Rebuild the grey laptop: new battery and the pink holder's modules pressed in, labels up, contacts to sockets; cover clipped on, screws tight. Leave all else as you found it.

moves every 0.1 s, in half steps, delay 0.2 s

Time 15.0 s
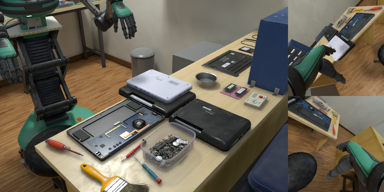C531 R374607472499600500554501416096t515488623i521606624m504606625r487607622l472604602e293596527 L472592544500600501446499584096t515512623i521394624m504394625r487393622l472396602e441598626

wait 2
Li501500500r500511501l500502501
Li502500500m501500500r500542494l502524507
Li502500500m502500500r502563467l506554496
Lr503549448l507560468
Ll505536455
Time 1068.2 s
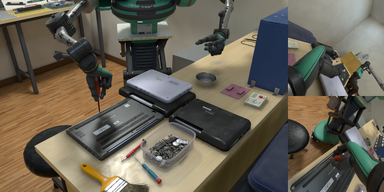C531 R455624455501599483535516592010t515533624i525558625m506556625r490543556l478542551e414573512 L558595508410500456456500590042t515482624i523425626m506425625r490460566l479461560e615562624

R500500500500502500500
R501502498500514500500
R501504498500530500500
R500504497500548500500
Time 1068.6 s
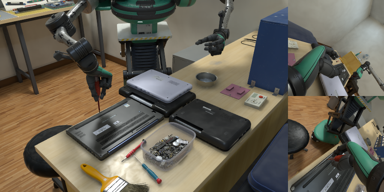C531 R454624455500599483535516592010t515533624i525558625m506556625r490543556l478542551e414573512 L558595508410500456456500590042t515482624i523425626m506425625r490460566l479461560e615562624

R500506497500560500500
R500506497500572500500
R501506498500580500500
R500506497500582500500t503516495m500497499
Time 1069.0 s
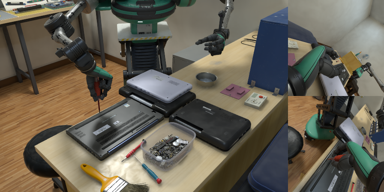C531 R455624455495599484562516577009t515533624i525558625m506556625r490543556l478542551e410575515 L558594509410500456456500590042t515482624i523425626m506425625r490460566l479461560e615562624

R498506499500580500500
R498506499500570500500
R500506500500556500500
R499506502500534500500
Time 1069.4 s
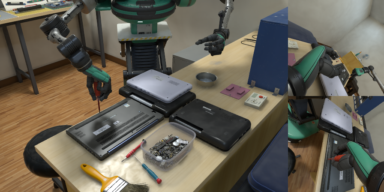C531 R455624454486598489594517531009t515533624i525558625m506556625r490543556l478542551e403578522 L558595509410500456456500590042t515482624i523425626m506425625r490460566l479461560e615562624

hold
hold
hold
R499506502501508498500
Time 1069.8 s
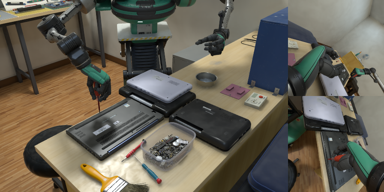C531 R454624454483598493598517505009t515533624i525558625m506556625r490543556l478542551e399579525 L558595509410500456456500590042t515482624i523425626m506425625r490460566l479461560e615562624

R500506500501524498500
R500508500502542501500
R498508499502556501500
R498506499502568501500
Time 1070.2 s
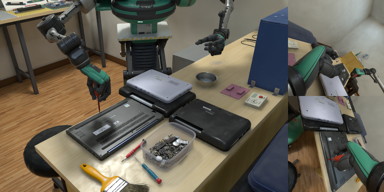C531 R454624454484598494599516497009t515533624i525558625m506556625r490543556l478542551e398579526 L558594509410500456456500590042t515482624i523425626m506425625r490460566l479461560e615562624

R498506499501574498500
R498508499501578498500
R497508500500578500500
R497506500500572500500
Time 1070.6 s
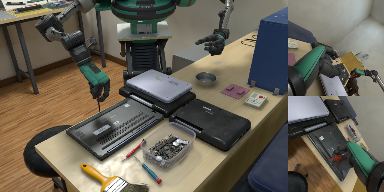C531 R454624454482598503587517454009t515533624i525558625m506556625r490543556l478542551e395579531 L558595509410500456456500590042t515482624i523425626m506425625r490460566l479461560e615562624

R498506499500564500500
R498508499503548500500
hold
R500506503500506500500
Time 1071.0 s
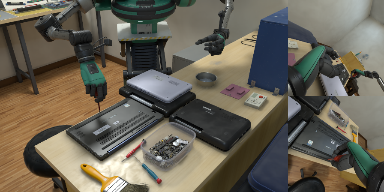C531 R454624454486598511553516417009t515533624i525558625m506556625r490543556l478542551e393580533 L558594509410500456456500590042t515482624i523425626m506425625r490460566l479461560e615562624

hold
hold
R500508500502508501500
R500508500502522501500
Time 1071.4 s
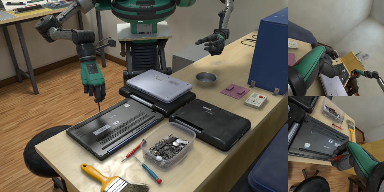C531 R454624454487598512544516412009t515533624i525558625m506556625r490543556l478542551e394581533 L558594509410500456456500590042t515482624i523425626m506425625r490460566l479461560e615562624

R499508502503540500500
R499506502501554498500
R497508500500566500500
R497508503502574501500
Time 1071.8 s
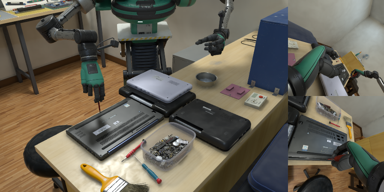C531 R454624454489598514530517406009t515533624i525558625m506556625r490543556l478542551e395582532 L558594509410500456456500590042t515482624i523425626m506425625r490460566l479461560e615562624

R497508503502580501500
R497506500502582501500
R497506500502578501500
R497506503500566500500t504516494i497490496
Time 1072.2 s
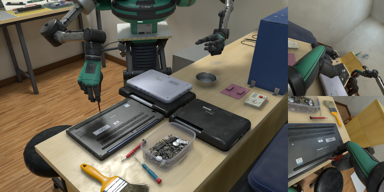C531 R453624454498598518479517404009t515533624i525558625m506556625r490543556l478542551e400586530 L558594509410500456456500590042t515482624i523425626m506425625r490460566l479461560e615562624

R499506502500546500500
R499506502502522501500
R500506500
hold
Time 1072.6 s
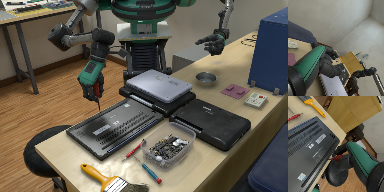C531 R453624455506598517438517423010t516533624i524558625m506556625r490543556l478542551e408590526 L558594509410500456456500590042t515482624i523425626m506425625r490460566l479461560e615562624

R500506500500500500500
R500500500
R499492502
R500488500500476500500
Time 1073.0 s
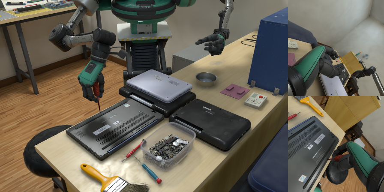C531 R453624455506598517436517425010t516533624i524558625m506556625r490543556l478542551e409590526 L558594509410500456456500590042t515482624i523425626m506425625r490460566l479461560e615562624

R503490500500436500500
R504496501500406500500
R504498501499396502500e444468524
R503498500499394502500
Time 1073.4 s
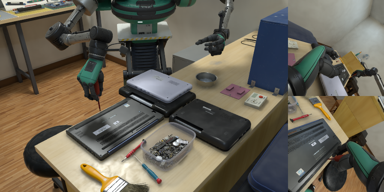C531 R454623455501598519461517410010t516533624i524559625m506556625r490543556l478542551e405588527 L558595508410500456456500590042t515482624i523425626m506425625r490460566l479461560e615562624

R504498501500392500500
R504498501501392498500t502516495
R504498501500394497500
R502498501498394499500
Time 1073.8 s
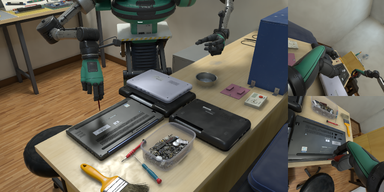C531 R454623455487598514535518408010t516533624i524559625m506556625r490543556l478542551e395582532 L558594508410500456456500590042t515482624i523425626m506425625r490460566l479461560e615562624

R502498501498394499500
R503498503500392500500
R503500503500392500500
R500500503500394500500
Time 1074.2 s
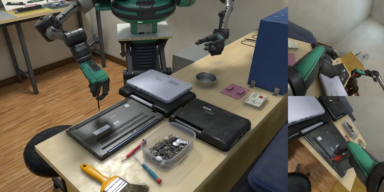C531 R454623454481598501589518459010t516533624i524559625m506556625r490543556l478542551e394579531 L558594509410500456456500590042t515482624i523425626m506425625r490460566l479461560e615562624

R499498504501394498500
R499498504500394500500
R497500503500394500500
R496502502500394500500
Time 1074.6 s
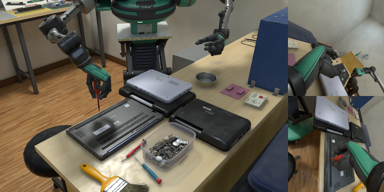C531 R454623455486598487593517533010t516533624i524559625m506556625r490543556l478542551e401579523 L558594508410500456456500590042t515482624i523425626m506425625r490460566l479461560e615562624

R496502502500394503500e545474460
R499500502500416503500
R500498500500458503500
hold
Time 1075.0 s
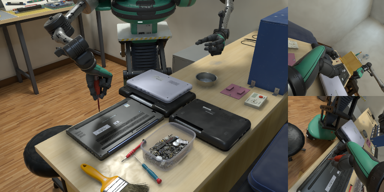C531 R455623455499598481544518588010t516533624i524559625m506556625r490543556l478542551e411575515 L558594508410500456456500590042t515482624i523425626m506425625r490460566l479461560e615562624

hold
R499502502500500500500
R500504503
R502506501
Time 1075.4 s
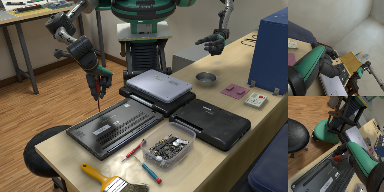C531 R455623455500598481535518592010t516533624i524559625m506556625r490543556l478542551e413574513 L558594508410500456456500590042t515482624i523425626m506425625r490460566l479461560e615562624

R502506501
hold
hold
hold
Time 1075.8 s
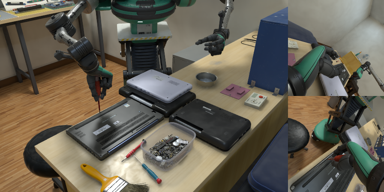C531 R455624455500598481535518592010t516533624i524559625m506556625r490543556l478542551e413574513 L558595508410500456456500590042t515482624i523425626m506425625r490460566l479461560e615562624

R500502500500508500500
R501502498500522500500
R501504498500540500500
R501504498500554500500t501516495m500497498
R498504499501566498500
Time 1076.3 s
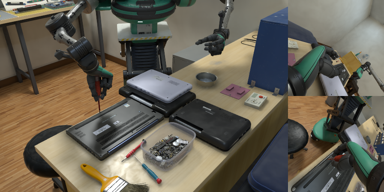C531 R455624455499598481541518589010t516533624i524559625m506556625r490543556l478542551e412575514 L558594509410500456456500590042t515482624i523425626m506425625r490460566l479461560e615562624

R500504497501576498500
R500506497500582500500
R500506500500582500500
R500506500500576500500
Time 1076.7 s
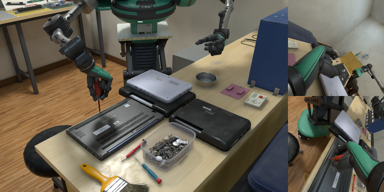C531 R455625455491598484576518562010t515533624i524559625m506556625r490543556l478542551e407577518 L558595509410500456456500590042t515482624i523425626m506425625r490460566l479461560e615562624

R498506499501566498500
R498506499501546498500
hold
R499506502500506500500
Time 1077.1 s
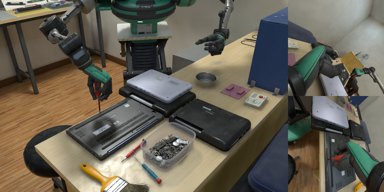C531 R455625455483598490597518514010t515533624i524558625m506556625r490543556l478542551e401580525 L558594509410500456456500590042t515482624i523425626m506425625r490460566l479461560e615562624

hold
hold
R499506502502508501500
R498506499502524501500
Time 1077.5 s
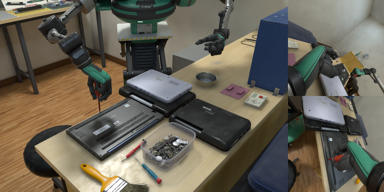C531 R455625455483598492598517504010t515533624i524558625m506556625r490543556l478542551e399580526 L558595509410500456456500590042t515482624i523425626m506425625r490460566l479461560e615562624

R498506499500542500500
R496506499500556500500
R497506497500568500500
R497508497502574501500
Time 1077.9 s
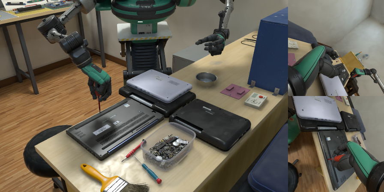C531 R455625455482598494598518488010t515533624i524558625m506556625r490543556l478542551e398580528 L558595509410500456456500590042t515482624i523425626m506425625r490460566l479461560e615562624

R497508497503578500500
R497506497500578500500
R497506497500574500500
R497506497500566500500
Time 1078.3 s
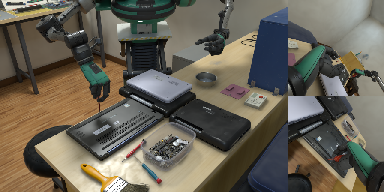C531 R455625454481598505579518442010t515533624i524558625m506556625r490543556l478542551e395581532 L558594509410500456456500590042t515482624i523425626m506425625r490460566l479461560e615562624

R498506499500546500500
R500506500500522500500
hold
hold
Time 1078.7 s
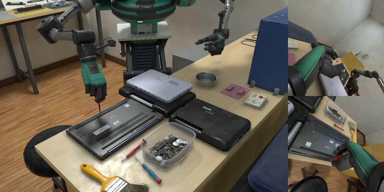C531 R454624454485598512546517413010t515533624i524558625m506556625r490543556l478542551e395582533 L558594509410500456456500590042t515482624i523425626m506425625r490460566l479461560e615562624

R500506500502504501500
R500506500502516501500
R497508500500530500500
R497506500500546500500
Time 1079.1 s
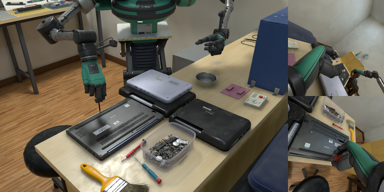C531 R454624454486598513543518411010t515533624i524558625m506556625r490543556l478542551e395583532 L558594509410500456456500590042t515482624i523425626m506425625r490460566l479461560e615562624

R497506500500560500500
R497508500500572500500
R496508499502580501500
R496506499502582501500
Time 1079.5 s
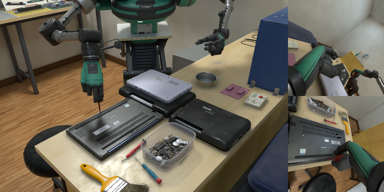C531 R454624454490598516514517402010t515533624i524558625m506556624r490543556l478542551e398585532 L558594509410500456456500590042t515482624i523425626m506425625r490460566l479461560e615562624

R497506500500580500500t503516495i498491497
R497506500500572500500
R497506500502558501500
R497506500502534501500
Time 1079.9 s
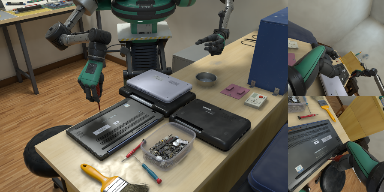C531 R454624454501598519458517411010t515533624i524558625m506556624r490543556l478542551e406589528 L558594509410500456456500590042t515482624i523425626m506425625r490460566l479461560e615562624

hold
hold
R500496500
R500488500499494502500
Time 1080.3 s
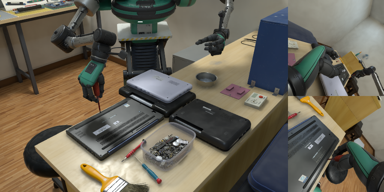C531 R454624454506598518436518425010t515533624i523559625m506556624r490543556l478542551e411591526 L558594509410500456456500590042t515482624i523425626m506425625r490460566l479461560e615562624

R503486500499458502500
R504492501500418500500
R503498503500398500500
R503498503500394500500e442470528
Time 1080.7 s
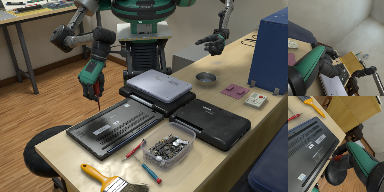C531 R454623454503598519445517418010t516533624i523559625m506556625r490543556l478542551e409590526 L558595508410500456456500590042t515482624i523425626m506425625r490460566l479461560e615562624

R503498503501392498500
R503498503500392497500
R505500504500394497500
R502498504500394497500
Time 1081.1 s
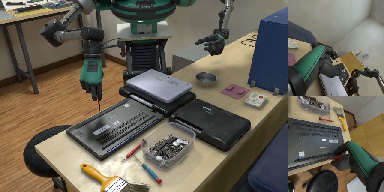C531 R454623455488598517516519403010t516533624i523559625m506556625r490543556l478542551e398585531 L558594509410500456456500590042t515482624i523425626m506425625r490460566l479461560e615562624

R502498504501392498500
R500498503501392498500
R502498501501394498500
R500498503501394498500
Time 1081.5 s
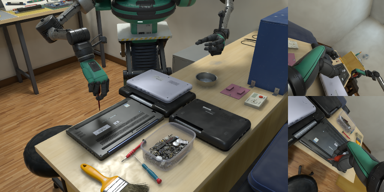C531 R454623455480598505580519443010t516533624i523559625m506556625r490543556l478542551e395581532 L558594509410500456456500590042t515482624i523425626m506425625r490460566l479461560e615562624

R500498503501394498500
R500500503501394498500
R499500502502394501500
R497500503500394503500
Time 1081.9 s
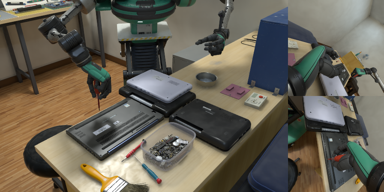C531 R455623455483598491597518515010t516533624i523559625m506556625r490543556l478542551e401580525 L558594508410500456456500590042t515482624i523425626m506425625r490460566l479461560e615562624

R497500503502394501500e545474457
R499502502502400501500e534458461
R497500500502436501500
R497498500500476503500
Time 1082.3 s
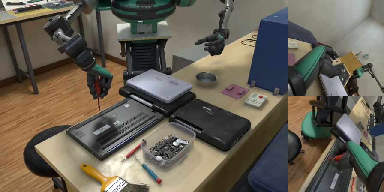C531 R455623455494598482559518579010t516533624i523559625m506556625r490543556l478542551e410576516 L558595508410500456456500590042t515482624i523425626m506425625r490460566l479461560e615562624

R499500502
hold
R500500500500508500500
R501500498500544500500
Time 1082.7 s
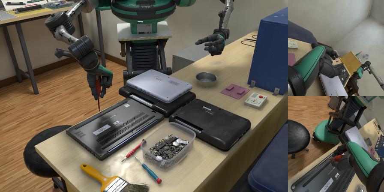C531 R455623456499598482534518592010t516533624i523559625m506556625r490543556l478542551e413572512 L558595508410500456456500590042t515482624i523425626m506425625r490460566l479461560e615562624

R501500498498584499500e460510527
R501500498498606499500
R501500498498604499500
R501500498498566499500
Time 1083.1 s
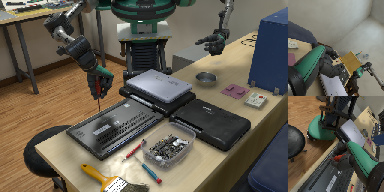C531 R455623455493598483560518578010t516533624i523559625m506556625r490543556l478542551e409573515 L558595508410500456456500590042t515482624i523425626m506425625r490460566l479461560e615562624

hold
R502498501500504500500
hold
hold
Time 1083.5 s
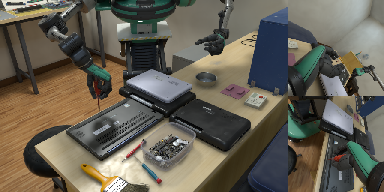C531 R455623455485598487590518540010t516533624i523559625m506556625r490543556l478542551e403575520 L558594509410500456456500590042t515482624i523425626m506425625r490460566l479461560e615562624

R500502497t502518494i498489496m500496499
R501504496t502519493i498488495m500495498
R503506497t502520493
R501504498i498488496
